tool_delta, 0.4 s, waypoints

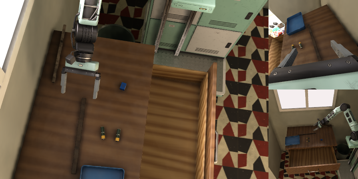R -122 1073 420, -10 59 -80, -98 10 19, 110. Camera 1946, 7 92 38, 100 -8 0

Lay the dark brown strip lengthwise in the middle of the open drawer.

R507492503505504483500
